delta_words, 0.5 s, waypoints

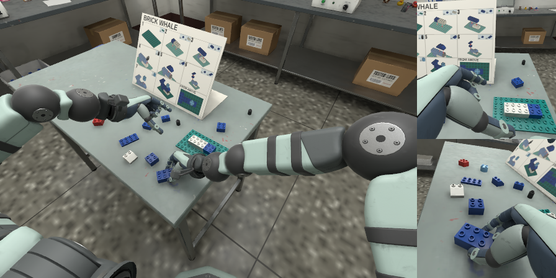R -121 515 301, -60 78 -18, -29 0 96, 17, tips 13 18 104, 12 59 105, 5 37 60, -8 34 54. L -126 381 399, 71 70 -10, -13 0 -99, 53, tips 12 5 104, 13 -84 105, 5 -37 62, -9 -34 55. Base. Camera 1332, 0 76 65, 100 0 0

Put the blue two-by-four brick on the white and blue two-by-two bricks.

R right 3 up 18 away 1 close 15t500504499i500496499m500500496r500500496 L right 0 tipaway 0 close 1t500500500i499501500m500500500r500500500 B500500500
